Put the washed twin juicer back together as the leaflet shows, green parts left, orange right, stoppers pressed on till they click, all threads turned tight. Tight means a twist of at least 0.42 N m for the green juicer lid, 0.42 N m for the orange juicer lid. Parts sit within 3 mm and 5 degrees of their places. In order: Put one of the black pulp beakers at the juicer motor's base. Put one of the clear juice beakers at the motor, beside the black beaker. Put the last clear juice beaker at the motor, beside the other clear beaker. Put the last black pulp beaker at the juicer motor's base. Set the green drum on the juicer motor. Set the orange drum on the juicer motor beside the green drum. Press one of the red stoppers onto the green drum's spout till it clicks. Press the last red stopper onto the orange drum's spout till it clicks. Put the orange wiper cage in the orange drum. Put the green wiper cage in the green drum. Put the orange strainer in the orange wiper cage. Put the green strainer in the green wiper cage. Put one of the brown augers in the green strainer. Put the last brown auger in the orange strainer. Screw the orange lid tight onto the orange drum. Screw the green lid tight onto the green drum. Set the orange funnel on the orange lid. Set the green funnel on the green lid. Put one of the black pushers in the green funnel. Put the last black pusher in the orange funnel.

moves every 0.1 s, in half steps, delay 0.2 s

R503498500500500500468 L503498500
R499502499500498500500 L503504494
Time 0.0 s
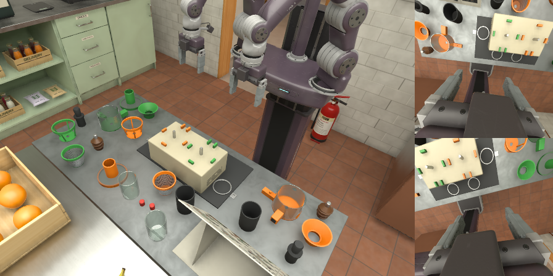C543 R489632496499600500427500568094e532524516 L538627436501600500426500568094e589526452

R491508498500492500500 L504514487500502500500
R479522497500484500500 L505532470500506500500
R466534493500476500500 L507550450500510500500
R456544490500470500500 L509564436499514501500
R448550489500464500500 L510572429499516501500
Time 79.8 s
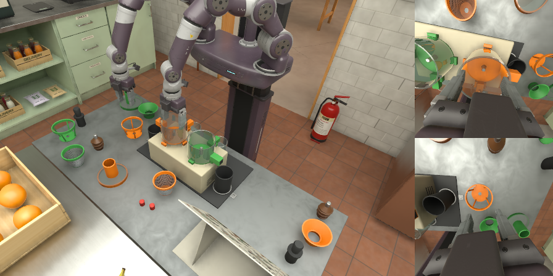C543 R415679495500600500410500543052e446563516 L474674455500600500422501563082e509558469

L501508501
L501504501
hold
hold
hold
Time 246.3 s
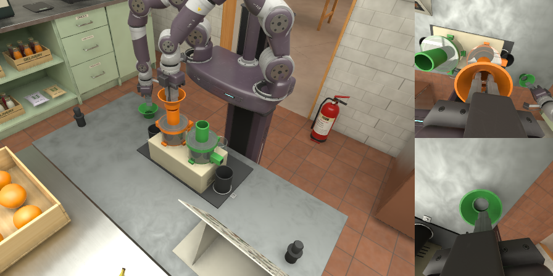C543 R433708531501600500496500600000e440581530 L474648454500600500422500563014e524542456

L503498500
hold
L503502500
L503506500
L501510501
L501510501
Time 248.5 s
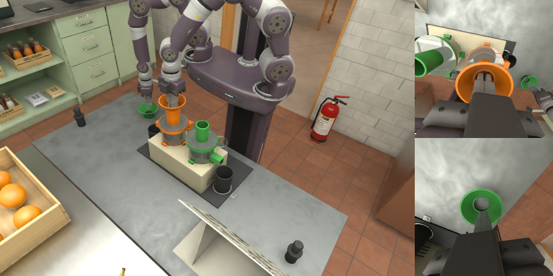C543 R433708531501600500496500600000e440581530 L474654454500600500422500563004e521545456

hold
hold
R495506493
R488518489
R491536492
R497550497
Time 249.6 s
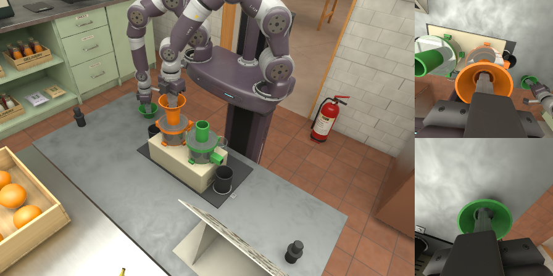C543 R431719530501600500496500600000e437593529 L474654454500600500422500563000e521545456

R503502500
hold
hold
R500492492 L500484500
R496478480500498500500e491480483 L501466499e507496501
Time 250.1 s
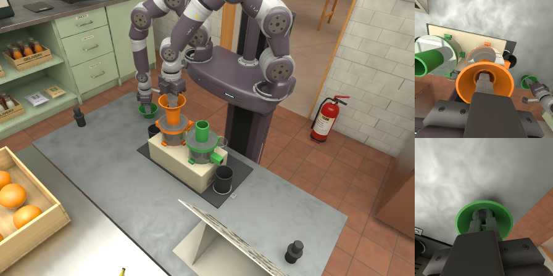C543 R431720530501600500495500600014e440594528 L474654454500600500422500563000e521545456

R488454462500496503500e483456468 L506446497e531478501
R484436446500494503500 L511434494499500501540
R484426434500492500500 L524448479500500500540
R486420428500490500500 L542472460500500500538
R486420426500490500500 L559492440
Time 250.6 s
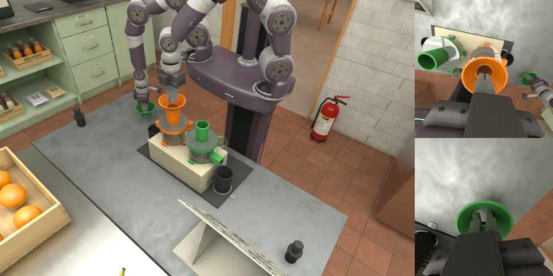C543 R428712522500600500492500600014e439585521 L474644454500600500422500563018e527540456

R485420424499490499500 L573500425
R488416424499488499500 L581502417
R493416424499488499500 L584502416
R496418424499488499500 L582500418
R498418425499488499500 L582500418
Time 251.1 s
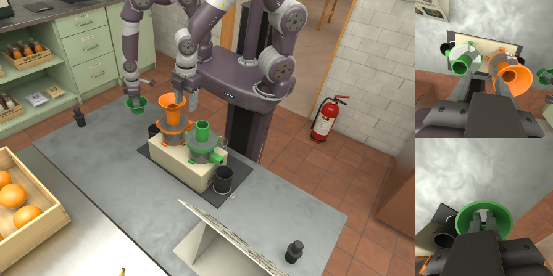C543 R424690502499600500483499599014e446567508 L490641437499600501422499563056e539535451

R500420425499488499500 L582502418
R503418422499488499500 L584502416
R509418422500488500500 L582502418
R513418423500486500500 L581502417
R520422424499484499500 L582502418
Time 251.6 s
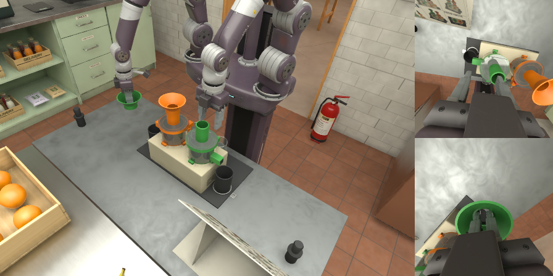C543 R423669482499600500472499596014e457554500 L511641415498600501422498563056e549533445

R526424424499484499500 L582500418
R534426423499484499500 L582500418
R541430424499484499500 L581502419
R554440425500482497500 L581502419
R564450426500480497500 L581504417
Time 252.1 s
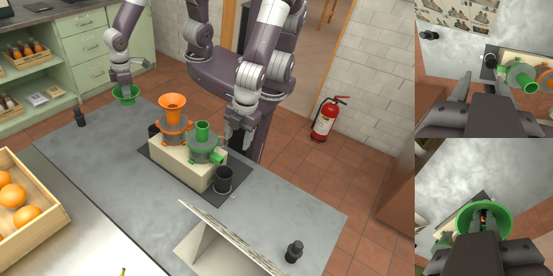C543 R429648461499600500459499591014e468545496 L532641393498600501422498563056e555534436

R577466432499480499500 L579514418498500496500
R588480439499480499500 L578526422
R596490447499480499500 L574544427
R602496455500480497500 L570558431
R607500465500480497500 L563570436
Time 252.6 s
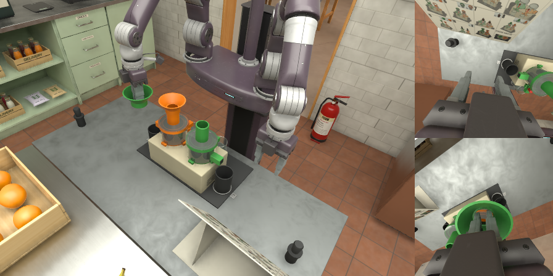C543 R447637442499600500444499583014e477542491 L552645372499600502422498563056e560540421

R608500473499482499500 L559576440
R609500480499484499500 L554582446
R610500486500484497500 L550586451
R609502490500484497500 L547590454
R605508495500486497500 L543592455
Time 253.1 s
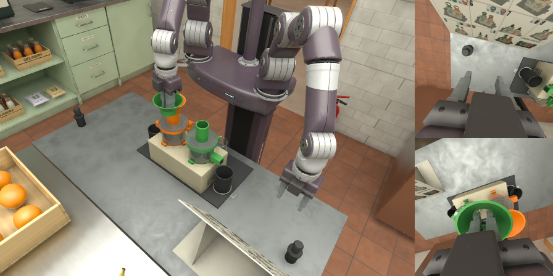C543 R475637432498600500431499572014e488541488 L569663355499600502422498563056e567555402

R588526498500490497500 L538586461
R568540502500492497500 L531576469
R543540503 L522556479
R523530504499498499500 L512536489
R509516505499498499500 L505518494
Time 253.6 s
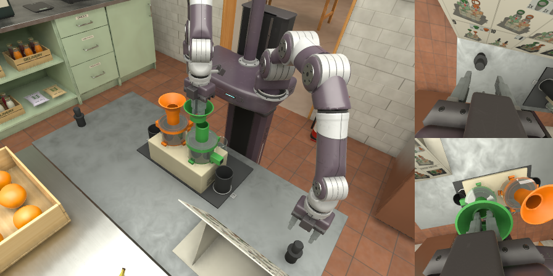C543 R499642430499600500423499564014e498543484 L580686343499600502422498563056e574576388

R503508506
L501500501
hold
hold
hold
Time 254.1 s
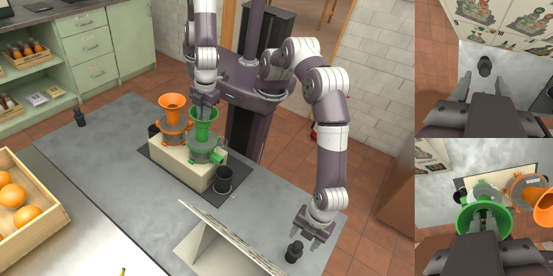C543 R503647430500600500422500563014e499545482 L581692341500600501422499563056e575582386

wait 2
R497498506 L499496504
R496498507 L497496506
hold
L497498503
hold
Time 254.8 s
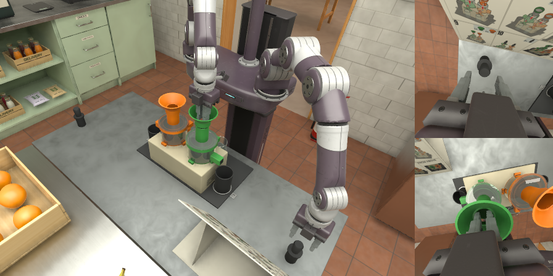C543 R502647430500600500422500563014e499545483 L581692341500600500422499563056e575581387

hold
R500500503
R499504504
R500508506
R500510506
R500510503
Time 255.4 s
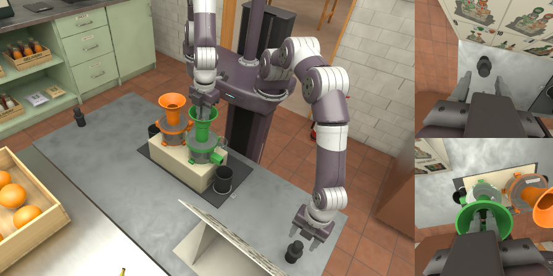C543 R502647430500600500422500563014e499545482 L581692341500600500422499563056e575581387

R500508503
R500508503
R499510504
R499510504
R500510503
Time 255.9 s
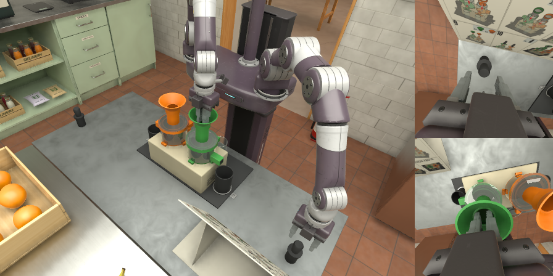C543 R502651430500600500422500563014e499546481 L581692341500600501422499563056e575581387

R500510503
R499506504
R499506504
R500498503
hold
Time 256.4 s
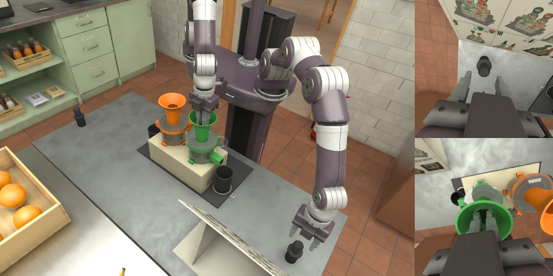C543 R502653430500600500422500563014e499547480 L581692342500600500422499563056e575581387

hold
hold
hold
hold
R499498504500500500493
R499496504500500500493
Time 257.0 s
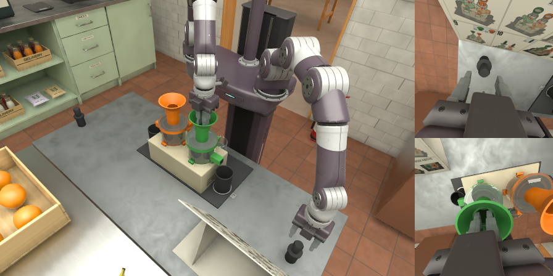C543 R502653430500600500422500563014e499547480 L581692341500600500422499563056e575581387

R499496504500500500495
hold
R500498503
hold
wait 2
Re500508506 L499510504
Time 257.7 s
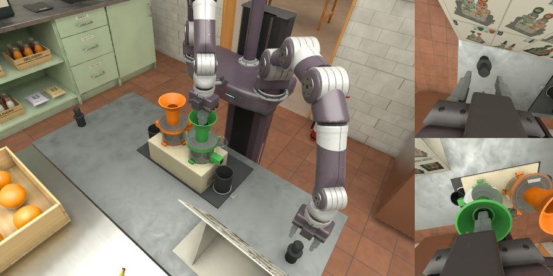C543 R502652431500600500422500563000e499547480 L581692341500600500422499563056e575581387

L499524504
L499542504
L500550503
L499548504
L500530503
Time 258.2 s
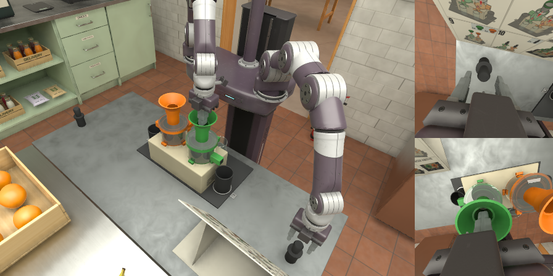C543 R502652431500600500422500563000e499548481 L581699342500600501422499563056e575586386

L499514504
L499504504
L500500503
L500498503500500500460
L500498503500500500460
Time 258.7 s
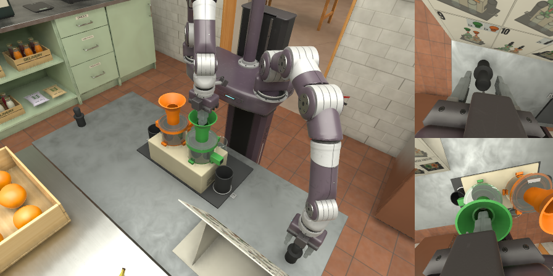C543 R502652431500600500422500563000e499548481 L581705342500600501422499563056e575592384

L499498501500500500460
L500498503500500500490
L500498503500500500490
L500498503499500499490
hold
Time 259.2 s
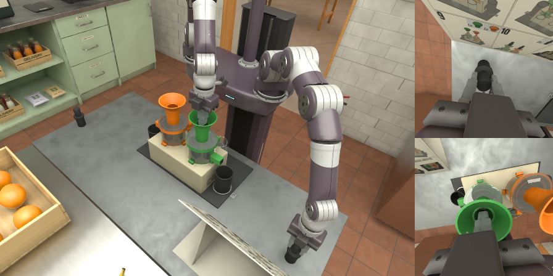C543 R502652431500600500422500563000e499548481 L581705342500600501422499563030e575593384

hold
hold
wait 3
R500486503 L500482503
R500470503 L500464503
R499448504 L493436510
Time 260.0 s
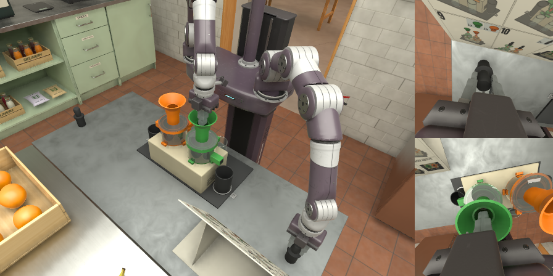C543 R502652431500600500422500563000e499548481 L581705342500600501422500563030e575592384

R493438507500500500540 L487412520
R471454517500500500540 L476398532501500501500
R449480530500500500540 L465398541
R426494541500500500516 L457400548
R410498546 L456404552
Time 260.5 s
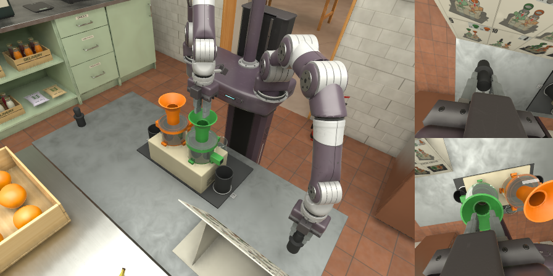C543 R500641432500600500422500563040e497543488 L578688345500600500422500563030e573576390

R403498550e467484524 L453406555e486456530
R402498552 L452408559501500501500
R402500552 L451412561
R401502553 L448412564
R401500553 L447416565
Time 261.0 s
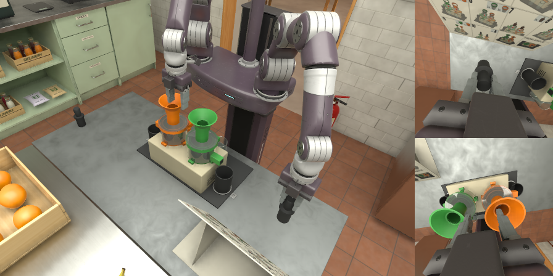C543 R477640443501600500422501563056e489539495 L566663358500600500422500563030e566554406

R401500553501500501500 L445418567
R402500552 L444422568
R401500553 L441424571
R401500553500500503500 L438430571
R401500550 L436434574
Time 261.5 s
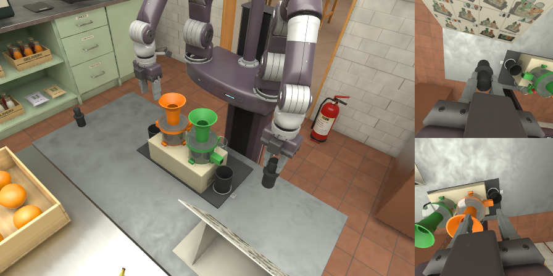C543 R451640457501600500422501563056e480538500 L552641375500600499422501563030e560538428

R401502550 L436440577
R401502550 L433446580
R401500550 L429456584
R402502552 L428468586
R402510552500502503500 L427482587
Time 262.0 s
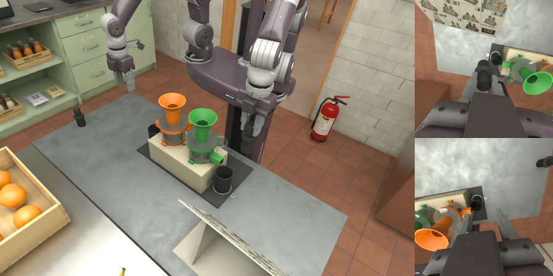C543 R424641470501600500422501563056e468541502 L535625394500600499422501563030e561531448

R405518549 L427492587
R410536546 L425498589
R417554541 L425498589503500503500
R425568538 L432500581
R432578536 L443504569
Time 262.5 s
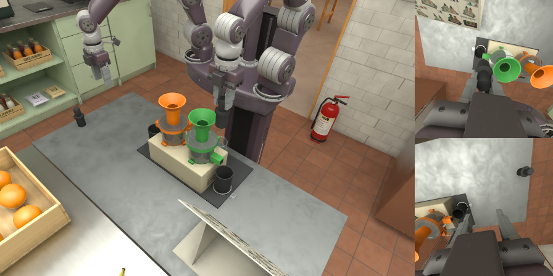C543 R399645483501600499423501563056e451549504 L516620417501600499422501563030e563530456

R439584531 L465522544
R445588528 L484542521
R454582524 L497546506
R464570519 L501536501
R478550515 L504520501
